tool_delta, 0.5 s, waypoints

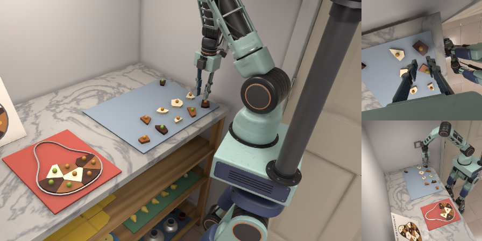R 155 638 1155, -1 100 -1, 77 0 -64, 30. Base. Camera 719, 5 56 82, 100 -10 0

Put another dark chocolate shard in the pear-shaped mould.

R531503515501501501500
